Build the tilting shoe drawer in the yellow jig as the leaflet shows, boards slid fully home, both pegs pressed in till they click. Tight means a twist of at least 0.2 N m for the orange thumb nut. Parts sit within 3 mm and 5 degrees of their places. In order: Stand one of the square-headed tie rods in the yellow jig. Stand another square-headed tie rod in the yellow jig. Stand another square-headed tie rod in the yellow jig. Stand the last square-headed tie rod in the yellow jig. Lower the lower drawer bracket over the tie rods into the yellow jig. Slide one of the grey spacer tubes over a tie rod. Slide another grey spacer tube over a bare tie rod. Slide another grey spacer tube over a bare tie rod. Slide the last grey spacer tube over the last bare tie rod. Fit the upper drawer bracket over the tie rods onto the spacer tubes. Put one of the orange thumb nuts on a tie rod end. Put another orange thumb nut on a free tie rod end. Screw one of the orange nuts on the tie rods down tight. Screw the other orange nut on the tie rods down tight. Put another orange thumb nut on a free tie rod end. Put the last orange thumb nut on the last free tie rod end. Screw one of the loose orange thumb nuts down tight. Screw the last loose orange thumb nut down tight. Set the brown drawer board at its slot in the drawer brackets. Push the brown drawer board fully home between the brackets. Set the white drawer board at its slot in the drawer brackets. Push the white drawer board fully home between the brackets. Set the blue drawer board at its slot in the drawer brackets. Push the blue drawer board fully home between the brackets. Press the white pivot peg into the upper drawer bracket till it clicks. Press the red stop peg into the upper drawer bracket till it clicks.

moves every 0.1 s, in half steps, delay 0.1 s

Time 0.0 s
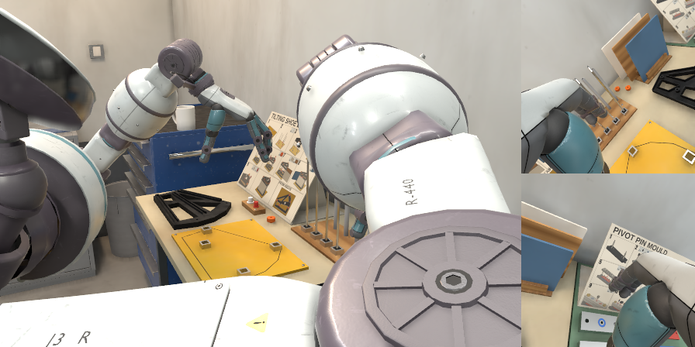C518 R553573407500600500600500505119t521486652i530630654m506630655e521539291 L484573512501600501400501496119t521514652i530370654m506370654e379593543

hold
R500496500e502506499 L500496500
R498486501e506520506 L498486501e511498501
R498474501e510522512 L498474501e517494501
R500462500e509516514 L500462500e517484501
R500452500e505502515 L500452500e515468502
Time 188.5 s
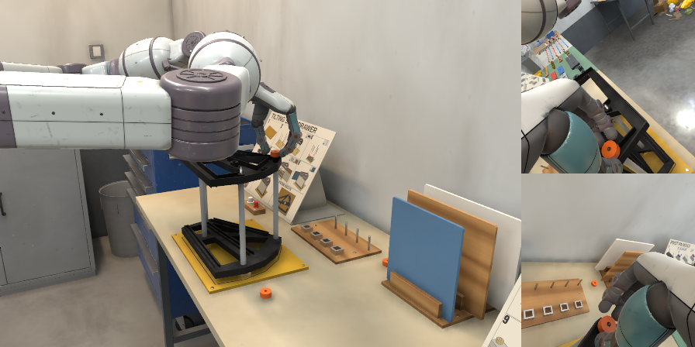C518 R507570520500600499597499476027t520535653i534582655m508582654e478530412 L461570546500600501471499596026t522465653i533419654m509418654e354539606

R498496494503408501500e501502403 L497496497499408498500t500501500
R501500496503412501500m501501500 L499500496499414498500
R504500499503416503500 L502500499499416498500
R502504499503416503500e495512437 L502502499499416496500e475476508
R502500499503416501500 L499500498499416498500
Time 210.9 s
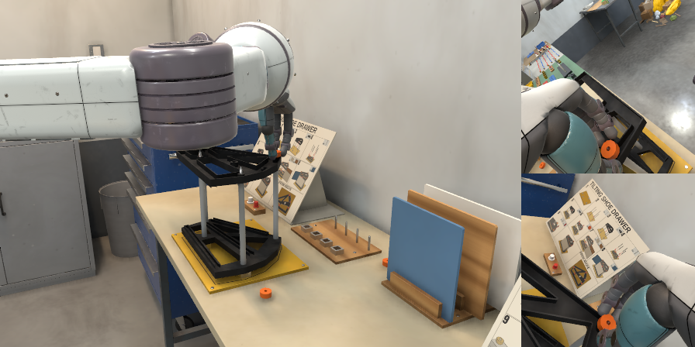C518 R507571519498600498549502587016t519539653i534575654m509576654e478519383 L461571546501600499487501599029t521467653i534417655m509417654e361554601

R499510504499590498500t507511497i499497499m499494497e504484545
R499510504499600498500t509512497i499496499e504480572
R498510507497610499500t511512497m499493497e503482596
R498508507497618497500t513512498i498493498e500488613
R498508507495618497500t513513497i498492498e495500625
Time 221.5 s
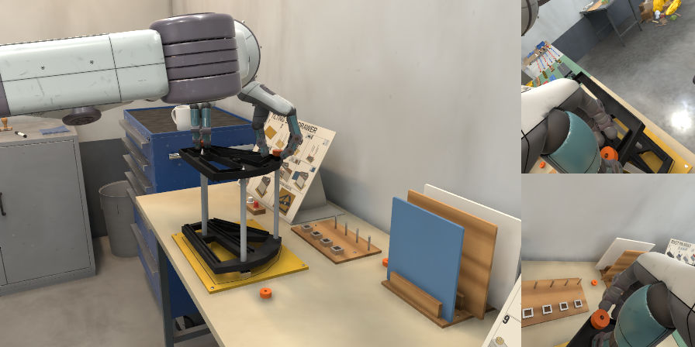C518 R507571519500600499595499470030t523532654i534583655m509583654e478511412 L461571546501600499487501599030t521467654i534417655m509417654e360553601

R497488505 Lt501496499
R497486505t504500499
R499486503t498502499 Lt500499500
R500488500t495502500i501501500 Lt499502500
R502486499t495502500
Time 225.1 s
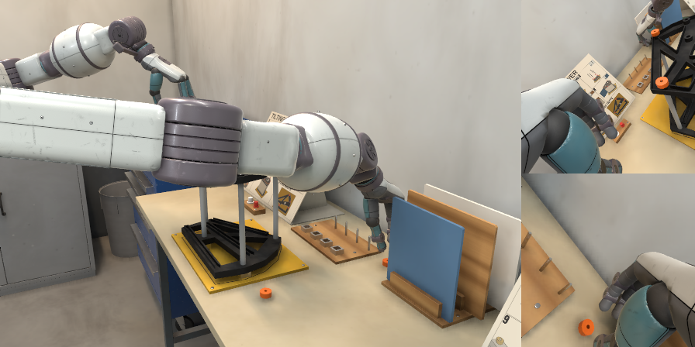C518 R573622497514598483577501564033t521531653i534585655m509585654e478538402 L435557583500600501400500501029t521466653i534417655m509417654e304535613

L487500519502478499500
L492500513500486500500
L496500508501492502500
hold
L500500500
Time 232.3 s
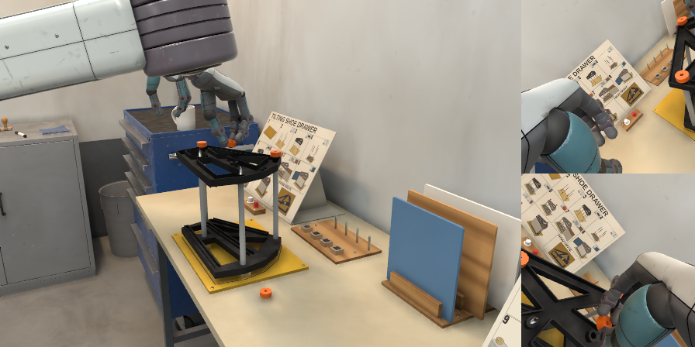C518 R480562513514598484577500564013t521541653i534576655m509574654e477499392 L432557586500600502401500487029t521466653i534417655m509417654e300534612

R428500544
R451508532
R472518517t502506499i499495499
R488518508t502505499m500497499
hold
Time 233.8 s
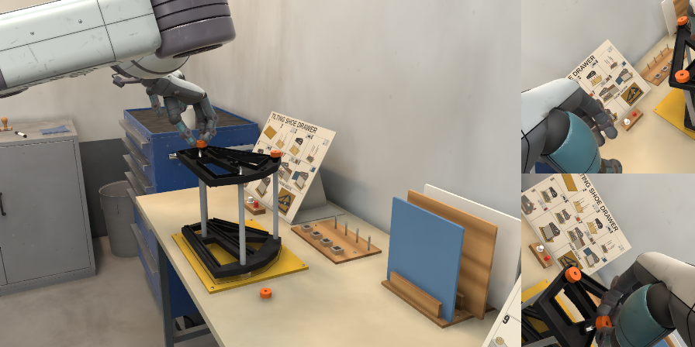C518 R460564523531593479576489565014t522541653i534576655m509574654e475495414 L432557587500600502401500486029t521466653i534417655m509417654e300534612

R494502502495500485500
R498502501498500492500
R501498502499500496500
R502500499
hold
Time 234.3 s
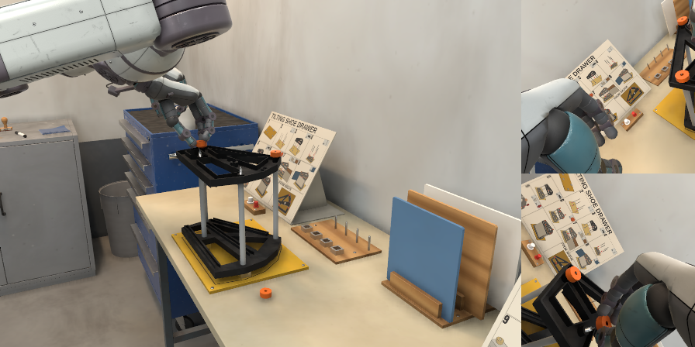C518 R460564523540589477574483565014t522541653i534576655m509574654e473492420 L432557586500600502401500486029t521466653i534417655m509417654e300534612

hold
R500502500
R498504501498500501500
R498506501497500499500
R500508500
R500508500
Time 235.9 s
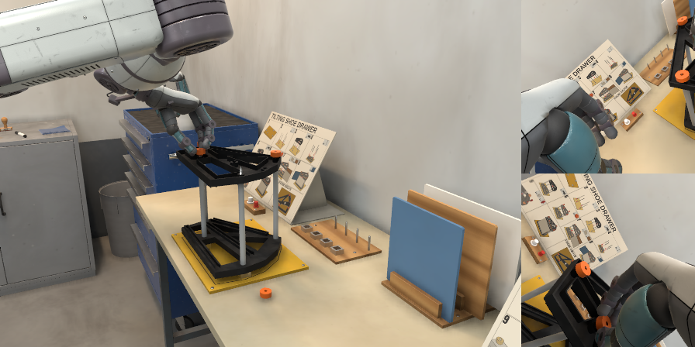C518 R460569523541588476574484565014t522540653i534575655m509573654e473495421 L432557586500600502401500486029t521466653i534417655m509417654e300534612

Rt501508498i499494498
Rt501506499i499495498
Rt501504499i499496499m500499500
Rt500501500i500499500
Rt500499500i500501500m500501500
hold
Rt500499500i500501500m500502500
Rt500499500i500501500m500502500
Rt500497500i500503500m500504500
Rt500493500i500508500m500507500
Ri500506500m500507501
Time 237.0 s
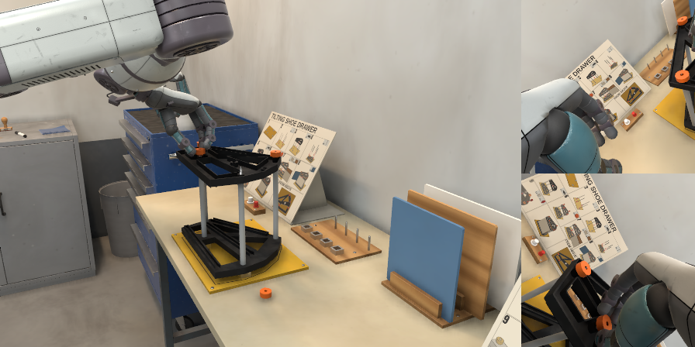C518 R460569523541588476574484565020t521537653i534579655m509577654e473495421 L432557586500600502401500486029t521466653i534417655m509417654e300534612

Rt500497500
R500496500
R500482500i500499500e498484494
R499466498t500499500i500501500m500502500e496476493
R499452484501498502500e499472471
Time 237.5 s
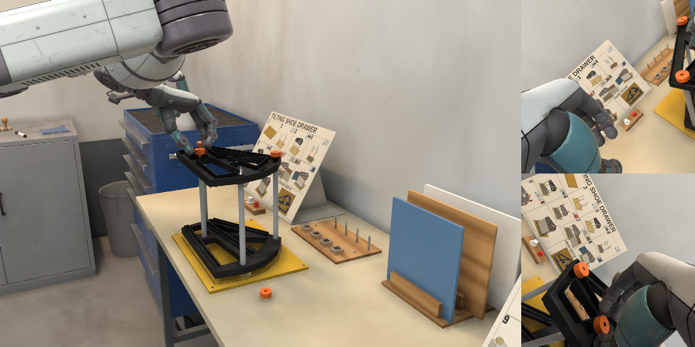C518 R460567523541588476574484565030t521533653i534583655m509583655e473494421 L432557587500600502401500486029t521466653i534417655m509417654e300534612

R499454465502494506500e502476441
R517470434504488511500e510492392
R537498411505484515500e514516351
R563510401505482517500e510532325
R579512404506480519500e497536323
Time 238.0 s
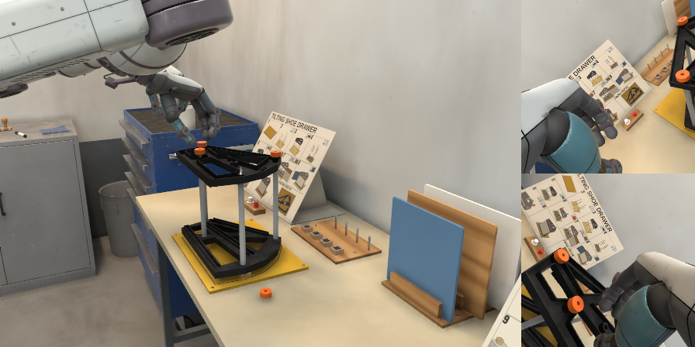C518 R464560510536592482569487571033t521532653i534585655m509585655e475491402 L432557587500600502401500486029t521466653i534417655m509417654e300534612

R586510412504480520500e484536329
R586510414504480520500e473536341
R586510414505482517500e466540351
R586512412505482517500e461538368
R584524415506482519500e460540385
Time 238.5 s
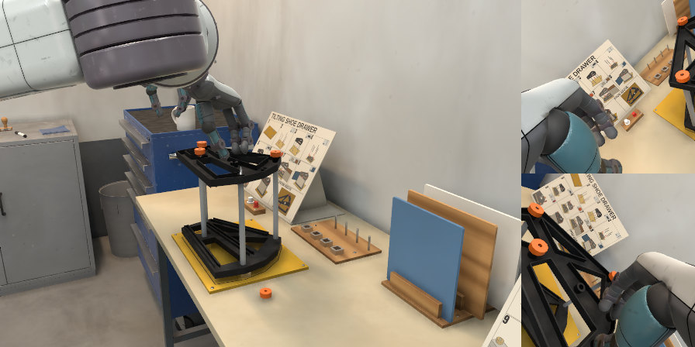C518 R485563489524597490558495582033t521532653i534585655m509585655e471500361 L432557587500600502401500486029t521466653i534417655m509417654e300534612

R579538419506480519500e460540399
R568564424505480517500e465542423
R555580435505482515500
R537596451504486513500
R520612462504488511500
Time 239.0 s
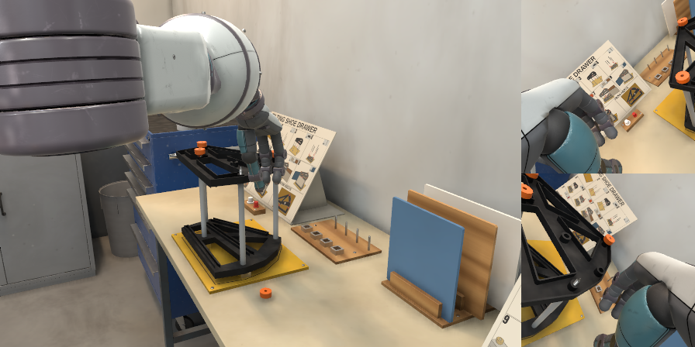C518 R501577471510599496544499590033t521532653i534585655m509585655e462509338 L432557586500600502401500486029t521466653i534417655m509417654e300533612

R509614474503488510500e496546489
R504616480503490510500e498540492
R501614483502492508500e503538501
R500606485502494506500
R498600488501496504500
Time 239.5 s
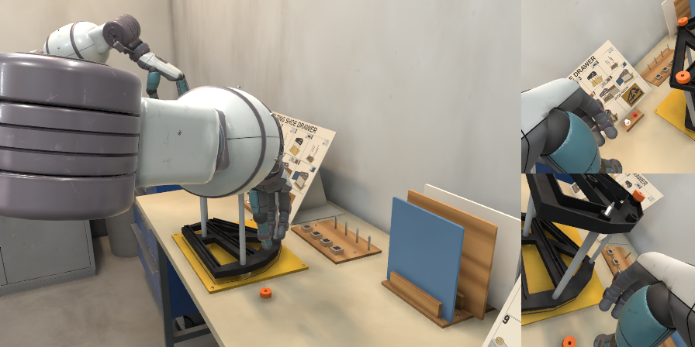C518 R503605465502600499536500593033t521532653i534585655m509585655e461521335 L432557587500600502401500486029t521466653i534417655m509417654e300533612

R500580494501498502500
R501558497
R498542501
R499520503
hold
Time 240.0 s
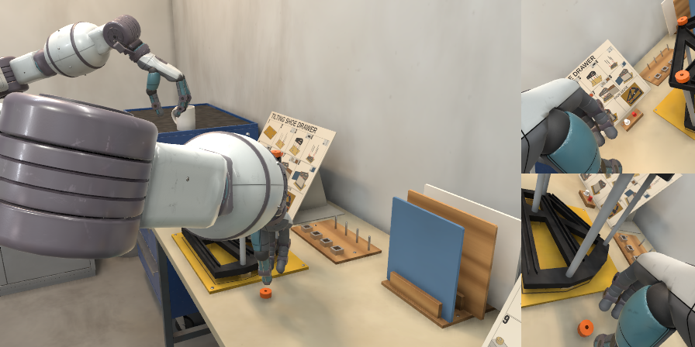C518 R503622464500600499534501594033t521532653i534585655m509585655e462529337 L432557586500600502401500486029t521466653i534417655m509417654e300534612

R500500500
hold
hold
R495512504e504496507
R490524507e505504509
R487532511500498500500e505512511
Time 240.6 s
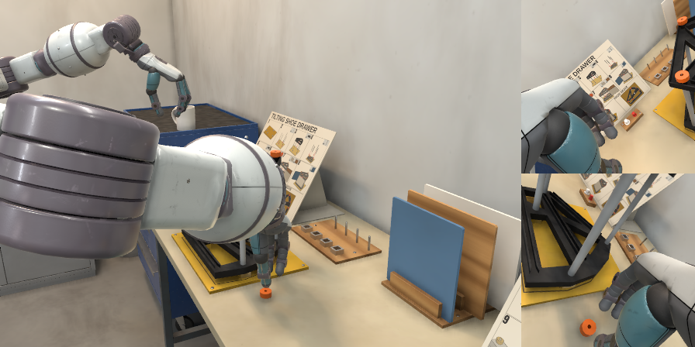C518 R502624464500600499534501594033t521532653i534585655m509585655e462529337 L432557586500600502401500486029t521466653i534417655m509417654e300534612

R488534508e502518508
R491532505e502514508
R494530502e502512508
R498528501e501514504
R500524500e501512504
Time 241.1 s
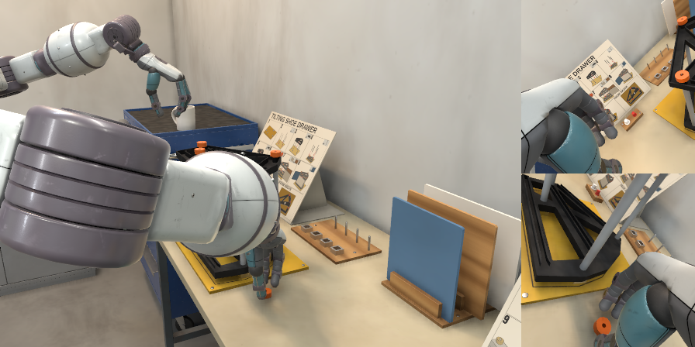C518 R500632465500600499534501594033t521532653i534585655m509585655e463532339 L432557586500600502401500486029t521466653i534417655m509417654e300534612

R500516500e501508502
Re500502500
hold
Rt500501500i500497500m500498500
Rt500505500i500494500m500494500
Rt500508501
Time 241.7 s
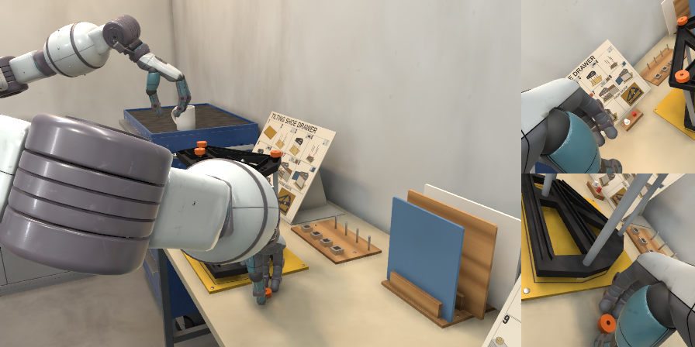C518 R500634465500600499534500594032t521532653i534584655m509584655e463534340 L432557586500600502401500486029t521466653i534417655m509417654e300534612

Rt500504501i500494500m500495500
Rt500504500i500494500m500495500
Rt500502499i499498499m500499499
Rt501506498i499498499m500498499
Rt501510497i499497498m499497498
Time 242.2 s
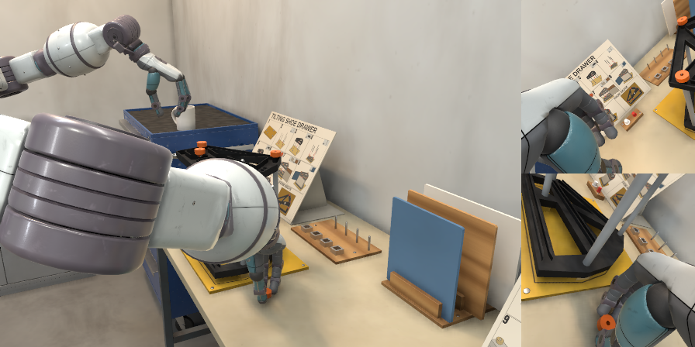C518 R500634465500600499534501594019t521537654i534576655m509577655e463534340 L432557586500600502401500486029t521466653i534417655m509417654e300534612

Rt501511497i499496499m499495498
hold
Rt500506499i500497499m500497499
hold
hold
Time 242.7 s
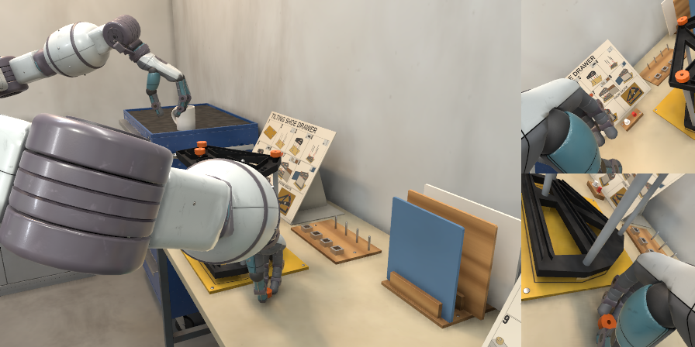C518 R500634465500600499534501594017t521540653i533576654m509578654e463534340 L432557586500600502401500486029t521466653i534417655m509417654e300534612

R500484500
R500466500
R501446497500496500500e496472489
R499436496500490500500e496464487
R502418493500482500500
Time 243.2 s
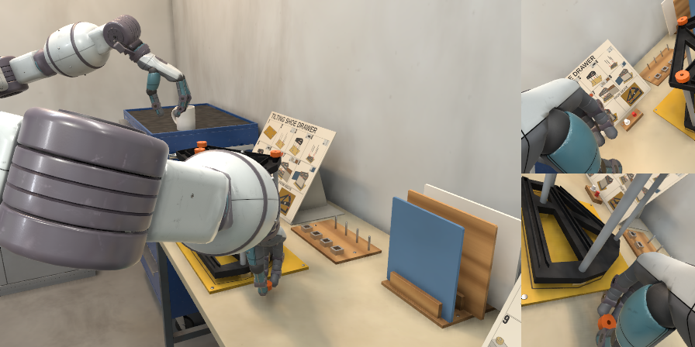C518 R500629465500600499533500594017t521539653i534576654m509578654e463532339 L432557586500600502401500486029t521466653i534417655m509417654e300534612

R501402489500474500500t501508498m500496499
R502390487501468502500t501509498
R502386487499466503500t501510497i499496499m500495498e491466484
R502382487499466503500e492466488
R501382489499466503500m500494498e496468495
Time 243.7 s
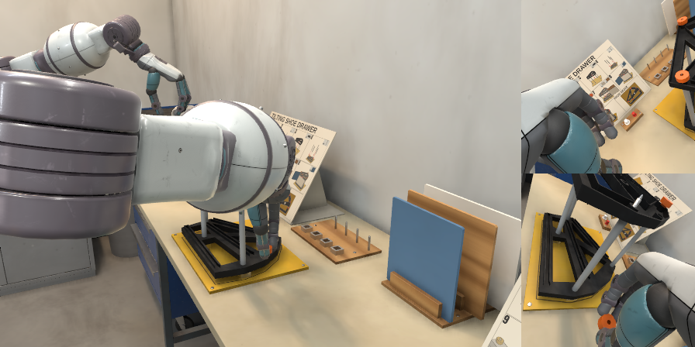C518 R500605463501600500512500599017t521540653i534576654m509578654e460523334 L432557586500600502401500486029t521466653i534417655m509417654e300534612

R499382496501464502500t501509498e501468504
R494388506499462503500
R484394530498460501500
R476410551498458501500
R467426575498458501500e540472575
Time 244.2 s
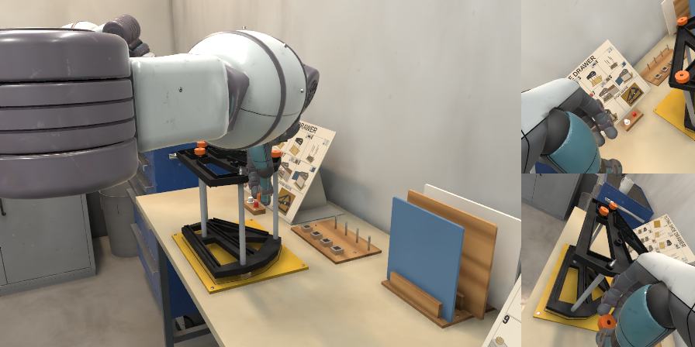C518 R499576463501600500480500598017t521540653i534576654m509577654e462515336 L432557586500600502401500486029t521466653i534417655m509417654e300533612

R463442589499460503500e545476591
R460454594499462503500e543480596
R464462585500464500500e537490591
R474480552500468500500e524496564
R486506515500474500500e513506534
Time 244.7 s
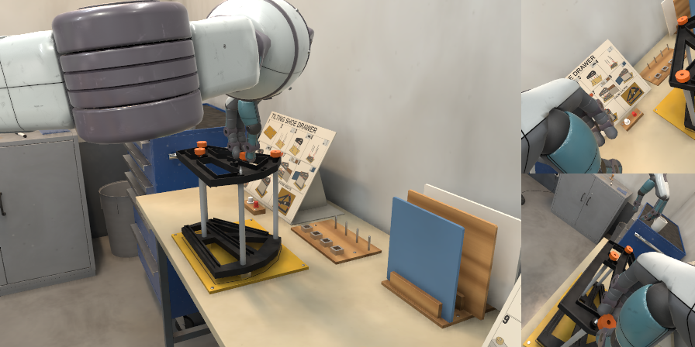C518 R490561483501600500448501586017t521540653i534576654m509577654e471510357 L432557587500600502401500486029t521466653i534417655m509417654e300534612

R498520494501484502500
R501524491500490500500
R501524496
R500508500
hold
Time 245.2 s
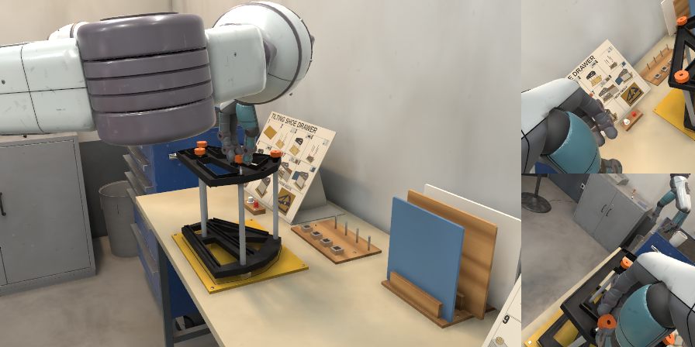C518 R488565484500600499437501577017t521540653i534576654m509577654e473513362 L432557586500600502401500487029t521466653i534417655m509417654e300534612

L499500498t500502500i500499500m500499500
L506498486500494500500
L513498473500488500500
L520500458500480500500i500499500
L525502446500476500500
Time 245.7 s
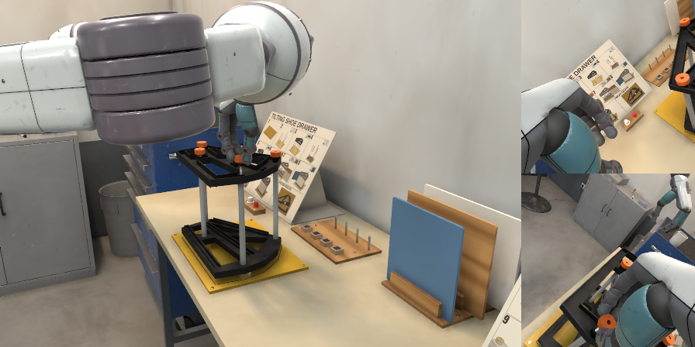C518 R488565485501600499437501577017t521540653i534576654m509577654e473513362 L433557584500600502402500483031t521468653i534416655m509416654e302535613

L531502432500468500500
L536500422502464499500
L538502415502460499500
L540502414500460500500e627522483
L538502415500460500500e633516475
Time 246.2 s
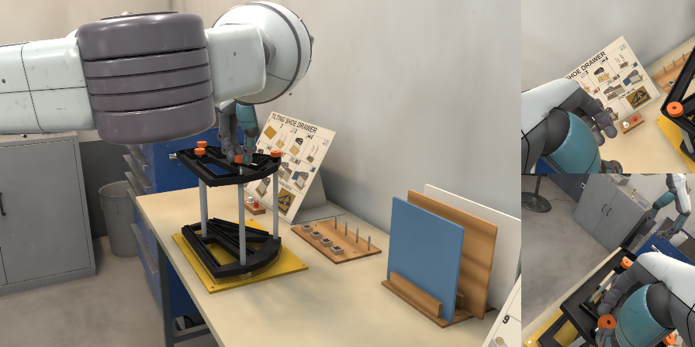C518 R488565485501600499437501577017t521540653i534576654m509577654e473513362 L441557567500600501410501456032t521468653i534416655m509416654e324541612

L538500415500460500500e633498471
L538502415500460500500e632476467
L538500415500460500500e624454467
L537502417503460501500e623444459
L537502417501462502500e613424458
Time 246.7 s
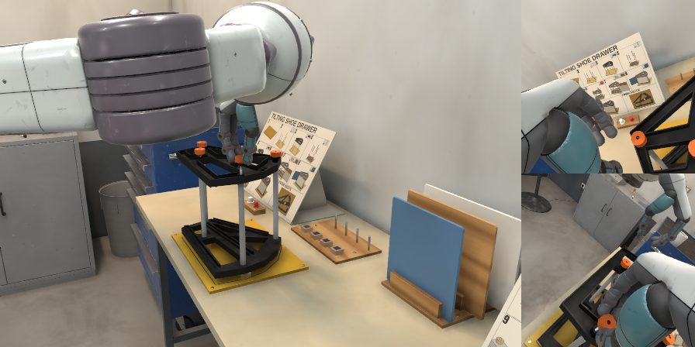C518 R488565485500600499437501577017t521540653i534576654m509577654e473513362 L450558548501600500428501430032t521468653i534416655m509416654e355539606

L537502417500462500500e603396455
L536500422500462500500e595380449
R500500500502500499500 L531506432500468500500e583400445
R500500500 L526516444500474500500e565434452
L516528464500484500500e537458472
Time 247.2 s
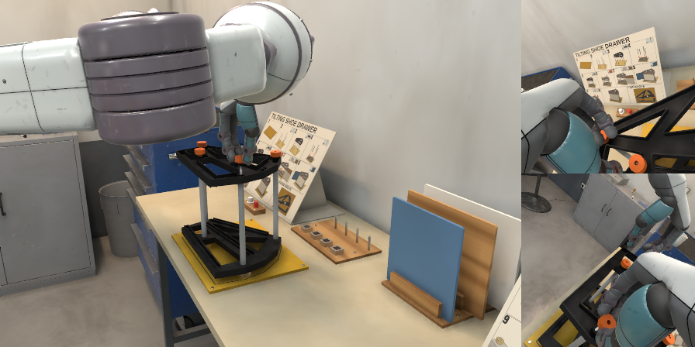C518 R488565485501600499437501577017t521540653i534576654m509577654e473513362 L460559526501600500457501410032t521468653i534416655m509416654e381515594

L507528483499492498500e516466484
L501522497e499476498
Le499490498
hold
hold
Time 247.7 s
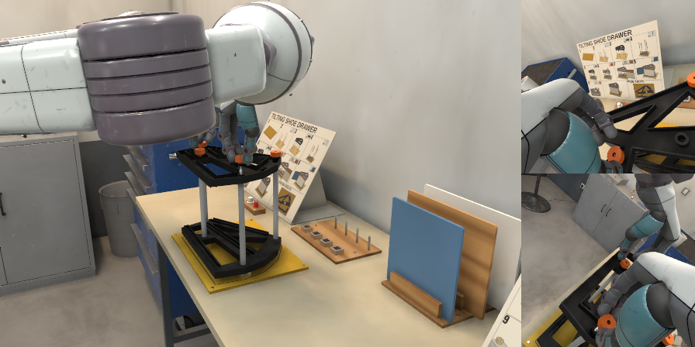C518 R488565485501600500437501577017t521540653i534576654m509577654e473513361 L462564522501600500464501407032t521468653i534416655m509416654e386508590

hold
R500500500
hold
R497502499502500493500i500497499m499494497
R496504499502500487500
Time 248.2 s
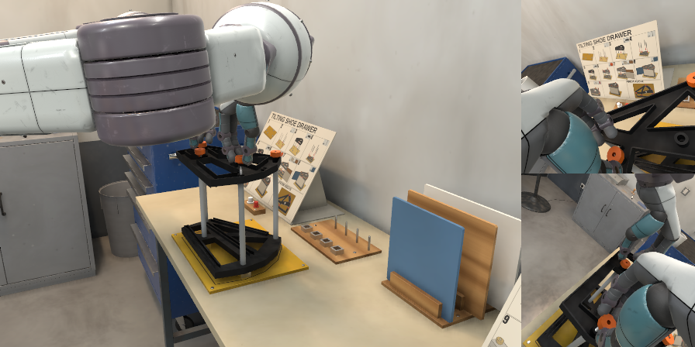C518 R488565485501600500437501578017t521540653i534576654m509577654e473513361 L462564522501600500464501407032t521468653i534416655m509416654e386508590

R496506499503500489500
R497508499
R500510500
R500510500
R500510500
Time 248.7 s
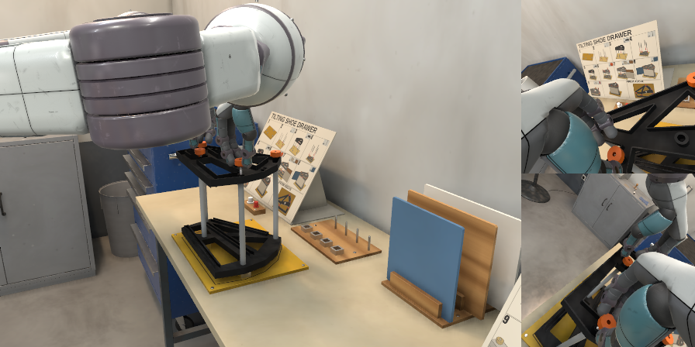C518 R488567485507600502437503578016t521540653i534576654m508577654e472513359 L462564522501600500464501407032t521468653i534416655m509416654e386508590

R500510500
R500508500
R500508500
R500508500
R500508500
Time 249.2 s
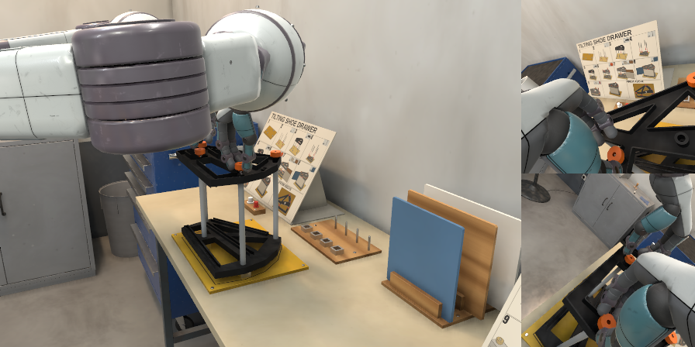C518 R488569485507600502437503578016t521540653i534576654m508577654e472514359 L462564522501600500464501407032t521468653i534416655m509416654e386508590

hold
R500502500
hold
hold
R501500502499500504500t500505499i499498500m500497499e502494506 L498512501t500499500i500501500e498494501
R503500501498500507500t501504499i499500500m501500500 L498522501t501493499i499504499m500503499e498492501
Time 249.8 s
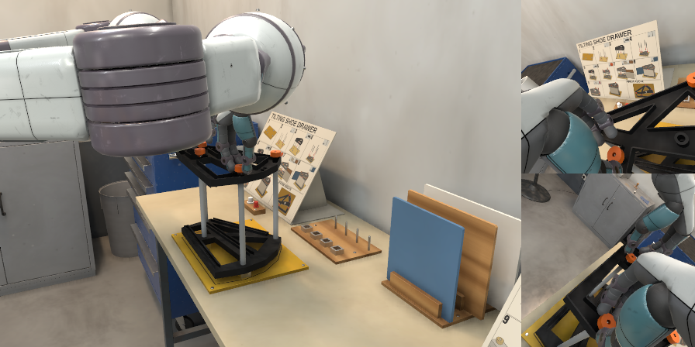C518 R488570485507600502437503578016t521540653i534576654m508576653e472515359 L462564522501600500464501407032t521468653i534416655m509416654e386508590

R503500501497500509500t502515496i498495499m500495499 L500528500t500498500i500503500m500503500e501492497
R503500501497502509500t503525492i498489497m500490496 L500526500499502503500t500497500i500505500m500504500e499488498
R501500502498512507500t503526491i498487496m499488495 L501516502499510503500t500498501m500504501
R501500502501526502500t503523492i498488496 L501504502500526500500i500505500m500504500
R498500501499552498500t503520493i498490496m500491496 L498500501499552498500t500497500i500504500m500504500
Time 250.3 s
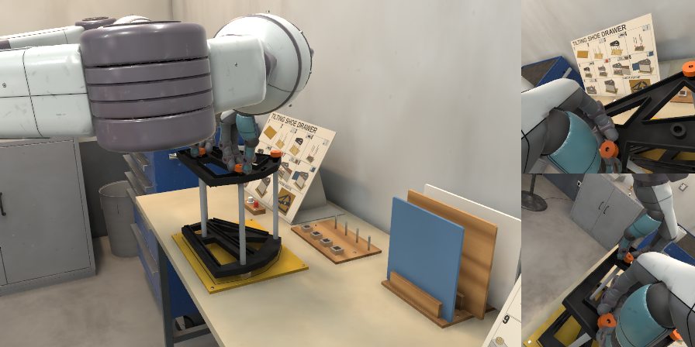C518 R488570485500600499441500581014t521542653i534576655m509577654e473514361 L462570522500600500460500408021t522463653i534422655m509421655e385506590

R497500499499574498500t503517494i498492497m500492497e476472445 L496498501499574498500t500495499m500503499e429498547
R496500499502582499500t503515495m500493497 L496498501497582499500t501482494i499507497m500508496
R498498501502578499500t503516495e476458455 L496498501497578499500t502471489i498513495m499513494e420506546
R498500501502574499500t503519494i498491497m500491497 L501500502497574499500t502471489i498513495m499514494
R500498500501570497500t504521493m500491496 L501498502499572498500t502470489i497515495m499515494
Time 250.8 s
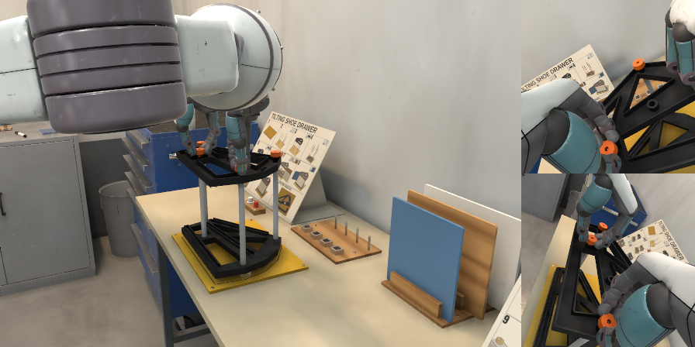C518 R488570485500600499492501600015t520541653i534576654m509577654e468508350 L462570522500600500418500443015t523459652i534425654m509423654e370506599

R498500501501570497500 L499498503497570499500m499516493e430512532
R498500501499568498500 L499498503497568499500
R498500501500568500500e503488510 L501498502497568499500t501474490i498512496m500515494
R501500502500570500500 L501500502498570501500t500477492i498511496m500513495e455510518
R501500502499572498500i498490497m499490496 L501498504498572501500t499480493i499510497m500511496
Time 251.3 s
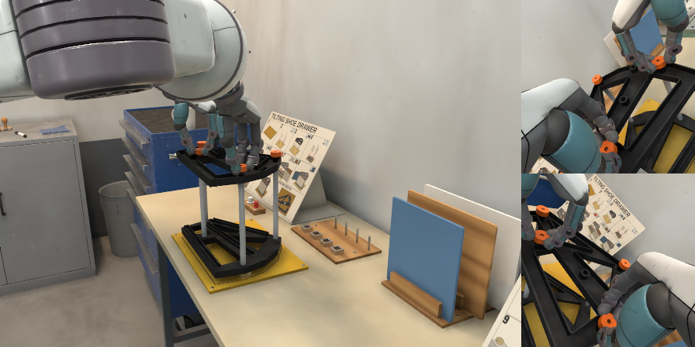C518 R487570485500600499549501587014t520542653i534576654m509577653e466501348 L461570522501600501400501500014t523458653i533425654m508423654e355509606

R501498502499574498500t504521493 L501498504498574501500t499481494i499509497m500510496
R501500502499574498500 L501500504496574501500t499483494i499508497
R501500502497576499500e522482569 L503500501496574501500t499485495i498507498m500509496e503518501
R501500502497576499500 L503500501496576501500t498485495i498506498e518536497
R501500502497576499500 L503500501498576501500e531562492
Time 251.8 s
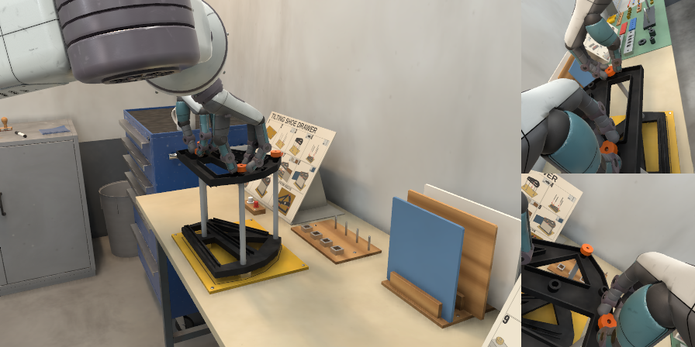C518 R487570485500600501594500535014t520542653i533576654m508576653e470498359 L461570523501600501423500563015t523460653i534425654m509423654e351512608

R503500501497582499500 L503500501498582501500t499483494i499508497m500510496
R503500501496588499500e522488602 L503500501498588501500
R503500501496580499500t502511497i499495498m500495498 L502500499499582503500t499490497i499504499m500506498
R501500502496558499500t500501500i500499500m500499500 L501500497499560503500t500499500i499500500m500501500
R500498500498530501500t500499500i500501500m500501500 L501498497501530502500t500501500i499499500m500499500
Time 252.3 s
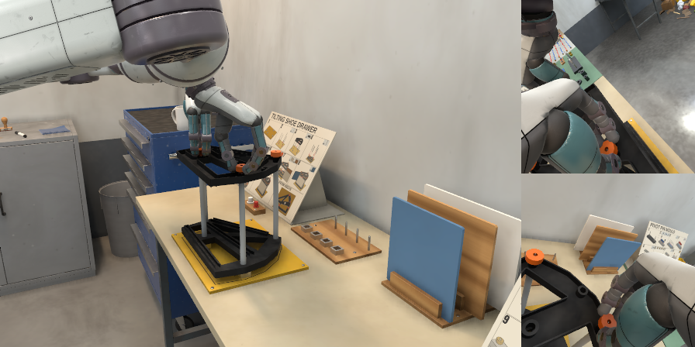C518 R488570486500600501595500468015t520541653i533576654m508576653e474495380 L462570523501600500480500598015t523460653i534425654m509423654e361524605

R499496498498500501500e499492504 L499496498501500502500i500499500
R499494498498468501500t501500500i500502500m500501500e495492472 L499494498501468502500t499500500i500499500m500499500
R499494498498438501500m500501500 L497494499501438502500t499500500i500499500m500499500
R499498496498418501500t501498500i500504500m500504500e485506412 L497496499500418500500t499503500i500496500m500496500
R498500494500414500500t501498499i500503500m500504500 L497498497499414498500i500496500
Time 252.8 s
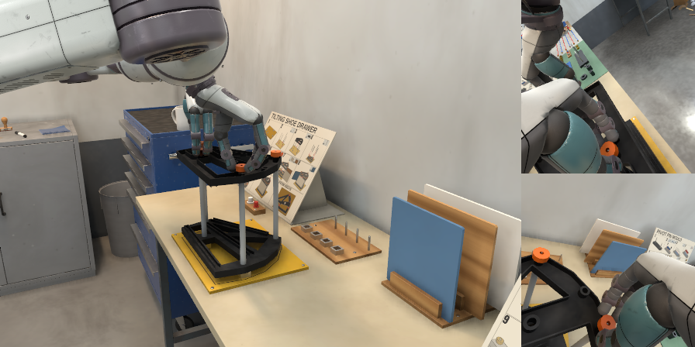C518 R488569486500600499599500488020t520538653i534578654m508579654e474495378 L462570523500600501460499592020t523463653i534423654m509421655e360523605

R499498496502418499500t500498499e480514408 L499498496499418498500i500498500
R501502496503420501500m500499500 L499500498499422498500i500499500
R502500499501422502500t500498500e475510422 L500500500499422498500i500499500e481486506
R501502497501422502500i500501500m501499500e475504432 L500500500499422498500t499501500
R500500500503422501500m501501500 L499500498502422499500
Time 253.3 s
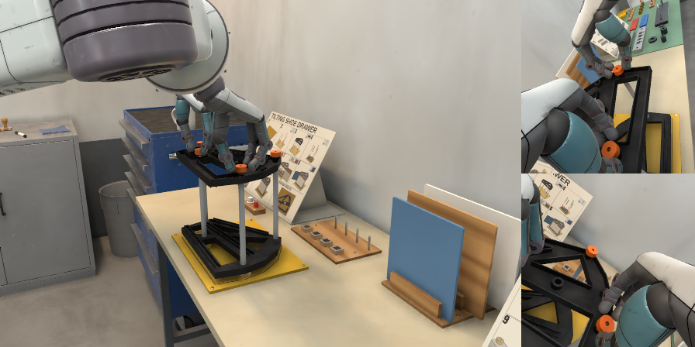C518 R487569485501600498584500554025t520535652i534581654m508581654e469497358 L462569522500600500411500545026t522465653i534419654m509418654e350517608

R501498497503424501500e481514452 L499496498502426499500i500499500e516490497
R503502495501428504500 L501500496502428499500
R504500499501430502500t501499501m500500501 L503502497502430499500
R503504501503432501500 L502504499503432501500
R503500501503432501500 L502500499503432501500e563486474
